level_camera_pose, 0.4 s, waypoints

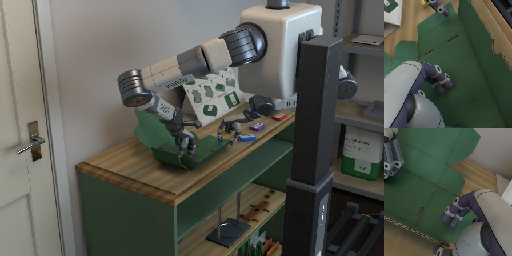R 142 857 1977, -26 96 -14, -83 -15 54, 36, tips 15 21 124, 23 73 126, 6 72 125, -10 40 66, -21 39 60. L -26 875 1853, 0 100 -9, -40 -9 -91, 59, tips 15 -8 124, 24 -83 125, 6 -82 124, -10 -40 66, -21 -39 60. Base. Camera 903, 0 38 93, 100 0 0
R535714744474596486417485554036t500500500i500500500m500500500r500500500l500500500 L494719713500600491460491409059t500500500i500500500m500500500r500500500l500500500 B500500500

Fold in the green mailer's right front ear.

R534715744475596486417486554036r501500500 L493722712499599488461489409064i499496501m500495502r500500499
